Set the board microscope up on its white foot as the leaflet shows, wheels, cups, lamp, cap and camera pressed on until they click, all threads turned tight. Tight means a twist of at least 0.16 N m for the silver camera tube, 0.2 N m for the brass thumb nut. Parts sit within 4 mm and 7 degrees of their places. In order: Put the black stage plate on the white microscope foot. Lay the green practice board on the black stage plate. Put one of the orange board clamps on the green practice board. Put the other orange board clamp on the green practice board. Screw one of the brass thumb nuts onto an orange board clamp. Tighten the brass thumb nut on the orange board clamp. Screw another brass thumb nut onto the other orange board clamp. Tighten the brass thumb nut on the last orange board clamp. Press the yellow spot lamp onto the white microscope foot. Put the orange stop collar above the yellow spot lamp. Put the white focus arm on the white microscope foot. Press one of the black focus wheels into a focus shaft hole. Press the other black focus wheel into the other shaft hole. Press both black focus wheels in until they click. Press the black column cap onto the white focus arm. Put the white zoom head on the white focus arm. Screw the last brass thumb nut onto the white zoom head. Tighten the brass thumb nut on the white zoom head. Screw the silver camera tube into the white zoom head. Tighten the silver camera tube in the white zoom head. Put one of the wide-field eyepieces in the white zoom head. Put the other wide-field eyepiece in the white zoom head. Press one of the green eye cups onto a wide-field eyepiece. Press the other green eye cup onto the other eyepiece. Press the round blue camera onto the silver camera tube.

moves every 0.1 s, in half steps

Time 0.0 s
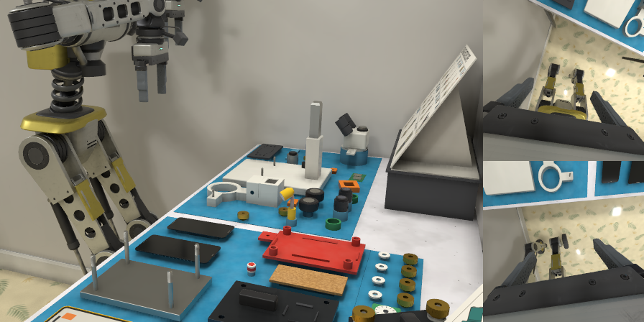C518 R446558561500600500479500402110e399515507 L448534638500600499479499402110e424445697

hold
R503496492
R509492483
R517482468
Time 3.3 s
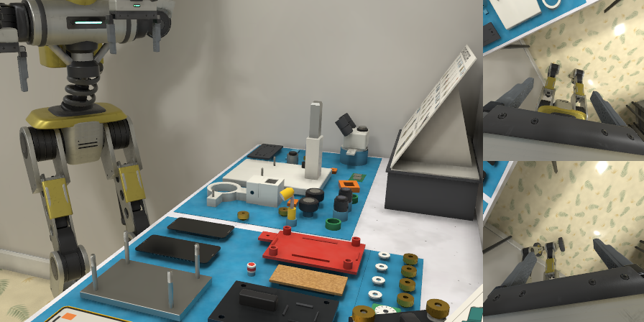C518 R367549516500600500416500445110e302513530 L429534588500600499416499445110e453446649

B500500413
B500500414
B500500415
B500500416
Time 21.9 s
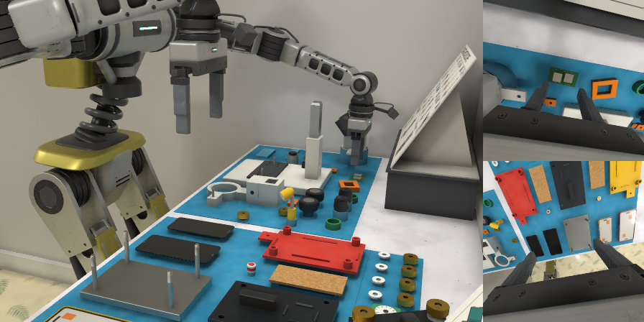C518 R484549448500600500465500406110e419513421 L581608592499600500461500408055e522532623

L506534499
L500516500
hold
hold
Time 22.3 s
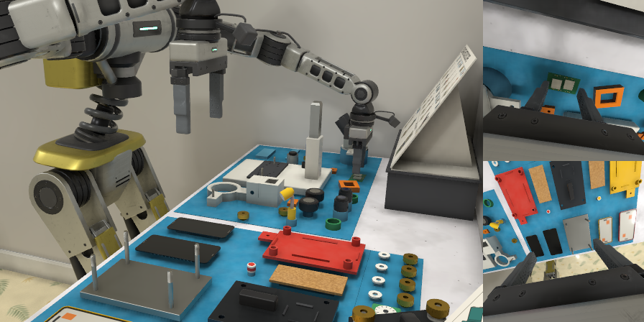C518 R484549448500600500465500406110e420513421 L583614591500600500462500408055e522533621

L500510502
L500520502
L500524502500502502500
L502522500
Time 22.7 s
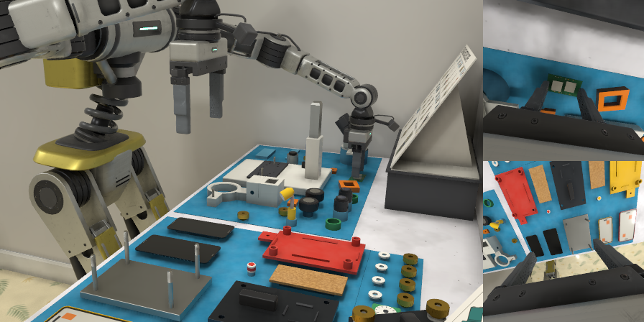C518 R484549448500600500465500406110e420513421 L583617592500600500461500408055e522535620

L500516500
L500510500
hold
hold
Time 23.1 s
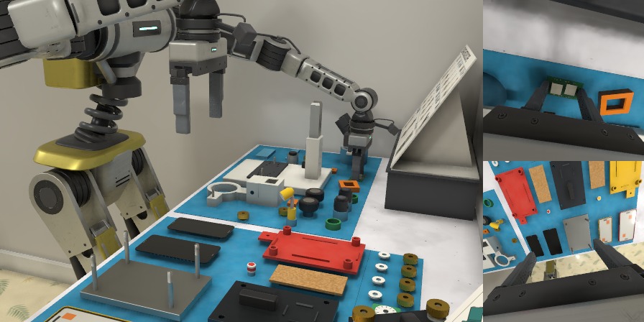C518 R484549448500600500465500406110e420513421 L583619592500600500461500408055e522537618

L500504500500500500484
hold
hold
hold
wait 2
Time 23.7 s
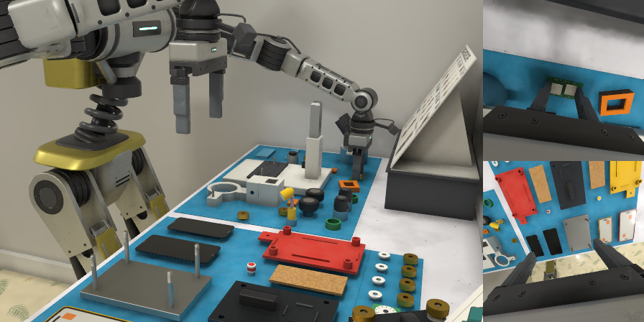C518 R484549448500600500465500406110e420513421 L583619592500600500461500408044e522537618

L496482499
L490458500
L473438508
L447436516
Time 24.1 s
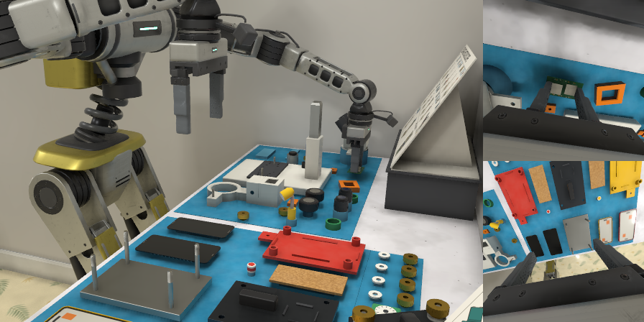C518 R484549448500600500465500406110e420513421 L580612592500600500461500408044e521532625

L421450531502498500500e464458594
L399468541e449464599
L383486535500496502500e442472592
L380494518500496502500
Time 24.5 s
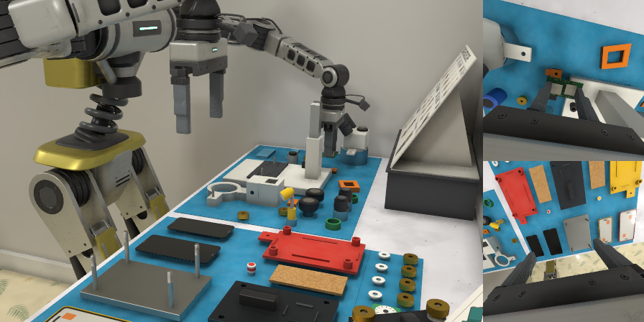C518 R484549448500600500465500406110e420513421 L560604599500600501463501407044e511524645

L381498486500496502500
L383500460
L389500445500498500500
L396502442500498500500
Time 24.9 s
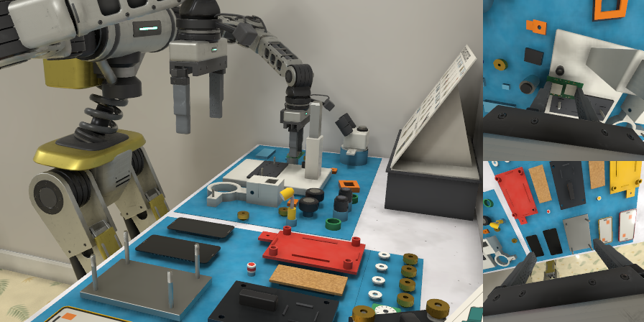C518 R484549448500600500465500407110e420513421 L536604592501600500465501406044e505524652

L408510454
L426518471500498502500
L454526485
L479530495
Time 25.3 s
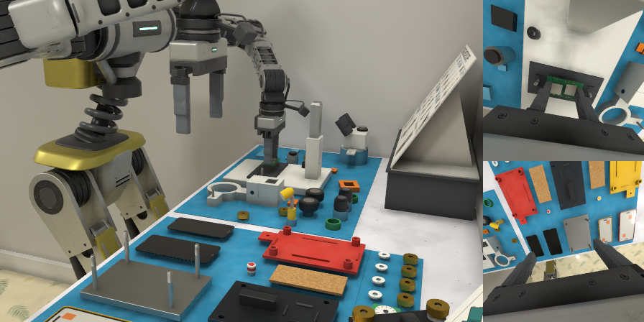C518 R484549448500600500465500406110e420513421 L521606585500600500466500406044e506527651

L494522499
hold
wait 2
L500500500
L500504500
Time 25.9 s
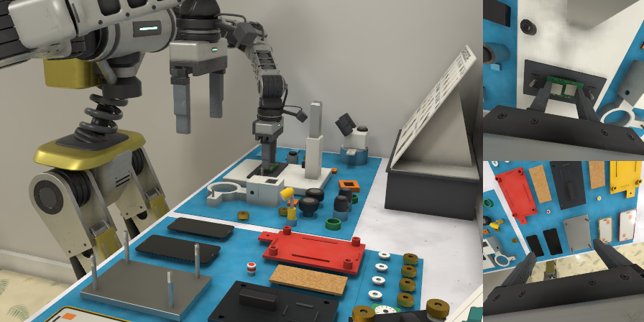C518 R484549448500600500465500406110e420513421 L519610585500600500466500406044e506528650

L500506500
L500508500500502498500
L500506500
L500506500
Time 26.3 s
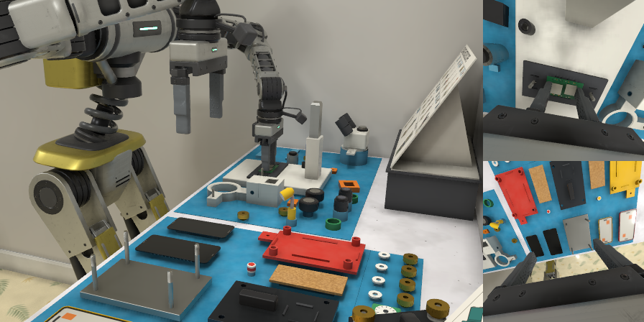C518 R484549448500600500465500406110e420513421 L519611585501600500465501406044e506528650

L500506500
hold
L500500500
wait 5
L500500500500500500510
